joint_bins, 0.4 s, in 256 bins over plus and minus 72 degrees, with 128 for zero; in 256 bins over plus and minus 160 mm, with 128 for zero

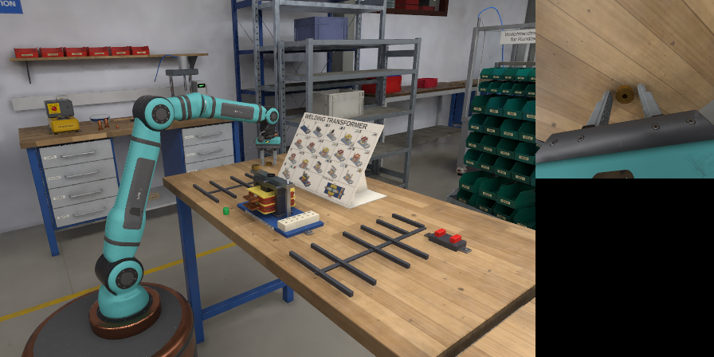R joints 6 16 87 0 77 -38, 813 -78 15, 0 0 -100, -53 85 0, 45. Base. Camera -443 -1233 495, 70 65 -31, 67 -74 -3

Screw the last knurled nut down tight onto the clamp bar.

128 128 128 128 128 128 12 128 128 128
